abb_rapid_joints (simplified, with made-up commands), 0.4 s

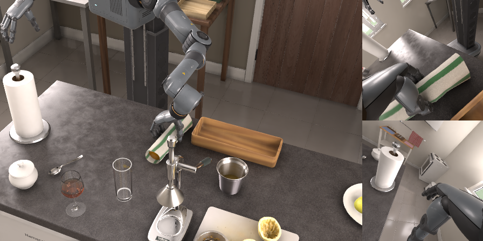R joints 81 50 -48 102 -119 99 -114, 547 -34 255, 0 0 -100, 99 -11 0, 96, tips 17 -13 122, 29 106 123, 6 107 125, -18 107 121. L joints 16 70 1 66 95 -101 -95, 448 598 28, -3 14 -99, -15 98 15, 50, tips 17 -9 124, 26 -76 125, 6 -77 125, -15 -77 121. Torso joints 681. Camera 1461 1380 1149, -63 -45 -63, -61 79 3
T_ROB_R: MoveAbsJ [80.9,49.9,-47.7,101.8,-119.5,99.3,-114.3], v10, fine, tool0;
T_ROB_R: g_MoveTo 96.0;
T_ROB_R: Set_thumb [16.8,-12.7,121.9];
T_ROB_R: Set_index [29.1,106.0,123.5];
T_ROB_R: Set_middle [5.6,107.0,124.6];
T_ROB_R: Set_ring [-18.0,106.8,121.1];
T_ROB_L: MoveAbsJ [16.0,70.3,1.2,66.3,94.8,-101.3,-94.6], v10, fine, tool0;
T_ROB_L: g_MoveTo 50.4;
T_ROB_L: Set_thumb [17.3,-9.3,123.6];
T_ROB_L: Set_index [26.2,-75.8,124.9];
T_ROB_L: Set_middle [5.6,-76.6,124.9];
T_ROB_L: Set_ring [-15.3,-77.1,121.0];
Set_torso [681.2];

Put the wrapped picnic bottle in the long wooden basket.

T_ROB_R: MoveAbsJ [80.8,50.1,-47.6,102.1,-119.4,99.3,-114.2], v10, fine, tool0;
T_ROB_L: MoveAbsJ [15.0,71.6,3.2,68.2,96.0,-101.8,-91.7], v20, fine, tool0;
T_ROB_L: g_MoveTo 35.7;
T_ROB_L: Set_thumb [20.3,-52.3,112.6];
T_ROB_L: Set_index [24.2,-53.4,119.6];
T_ROB_L: Set_middle [5.6,-62.6,121.5];
T_ROB_L: Set_ring [-15.2,-71.7,120.1];
